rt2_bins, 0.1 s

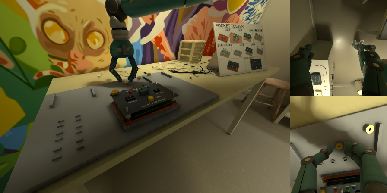R 583 -192 45, -1 0 -100, -17 -99 0, 26, tips 0 -22 145, 12 21 146, -12 21 147. L 338 506 386, 0 0 -100, 0 -100 0, 126, tips 0 75 145, 12 -74 147, -12 -74 147. Base. Head -31 31. Camera 174 -47 207, 73 -44 -51, -52 -86 0

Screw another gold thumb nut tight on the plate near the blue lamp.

0 128 128 127 128 128 128 202 128 128 128 128 128 128 128 128 128 128 128 128 128 128 128 0 128 128 128 128 128 128 128 128 128 128 128 128 128 128
